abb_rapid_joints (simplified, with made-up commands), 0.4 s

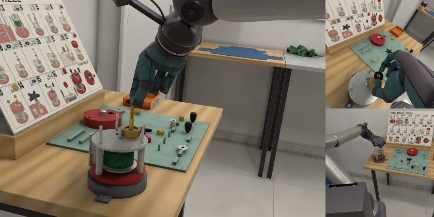R joints -55 43 -82 93 14 51 77, 575 -91 144, 31 1 -95, 2 -100 0, 10, tips 17 28 107, 18 63 108, 7 44 68, -10 41 60, -21 40 54. Torso joints 520. Base. Camera 588 554 339, -10 -95 -29, -99 8 8
MoveAbsJ [-55.5,42.8,-81.6,93.4,13.6,50.9,76.6], v10, fine, tool0;
g_MoveTo 10.2;
Set_thumb [17.4,28.3,106.8];
Set_index [18.3,62.9,108.3];
Set_middle [6.6,44.2,67.7];
Set_ring [-10.3,41.4,59.8];
Set_little [-21.2,40.1,54.4];
Set_torso [520.4];
Set_base [0.0,0.0,0.0];

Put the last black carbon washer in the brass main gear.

MoveAbsJ [-55.3,43.5,-80.9,94.5,14.1,49.4,76.9], v30, fine, tool0;
g_MoveTo 6.9;
Set_thumb [17.7,29.7,104.9];
Set_index [18.8,59.1,106.4];
Set_middle [6.7,44.3,67.0];
Set_ring [-10.5,41.4,59.8];
Set_little [-20.6,40.1,54.5];
Set_base [0.0,0.1,0.0];
